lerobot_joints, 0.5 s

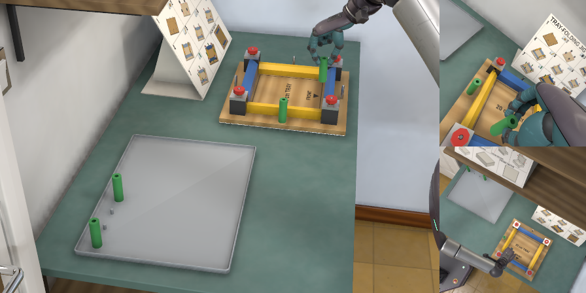R joints 47 55 -40 69 75 67 -97, 383 -533 975, 0 0 -100, 99 -11 0, 13, tips 15 33 124, 23 62 125, 6 60 125, -10 43 56, -22 42 51. Torso joints 698. Base. Camera 401 1027 1755, 14 -81 -57, -99 -17 0
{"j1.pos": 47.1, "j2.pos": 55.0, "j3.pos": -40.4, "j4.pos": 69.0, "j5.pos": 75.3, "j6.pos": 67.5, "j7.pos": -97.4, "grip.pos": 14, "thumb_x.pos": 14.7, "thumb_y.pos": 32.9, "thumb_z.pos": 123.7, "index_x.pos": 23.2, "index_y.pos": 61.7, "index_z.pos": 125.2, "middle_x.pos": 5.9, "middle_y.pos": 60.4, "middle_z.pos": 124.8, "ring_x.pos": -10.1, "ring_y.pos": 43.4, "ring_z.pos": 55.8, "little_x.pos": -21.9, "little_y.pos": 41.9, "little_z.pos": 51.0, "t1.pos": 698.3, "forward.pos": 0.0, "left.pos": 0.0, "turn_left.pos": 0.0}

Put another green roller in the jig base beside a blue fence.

{"j1.pos": 60.0, "j2.pos": 65.2, "j3.pos": -38.8, "j4.pos": 53.7, "j5.pos": 76.2, "j6.pos": 71.9, "j7.pos": -97.9, "grip.pos": 0, "thumb_x.pos": 15.9, "thumb_y.pos": 50.4, "thumb_z.pos": 117.7, "index_x.pos": 22.1, "index_y.pos": 52.6, "index_z.pos": 122.3, "middle_x.pos": 5.5, "middle_y.pos": 52.3, "middle_z.pos": 121.2, "ring_x.pos": -10.5, "ring_y.pos": 43.0, "ring_z.pos": 55.7, "little_x.pos": -21.3, "little_y.pos": 41.1, "little_z.pos": 51.7, "t1.pos": 697.7, "forward.pos": 0.0, "left.pos": -0.2, "turn_left.pos": 0.0}
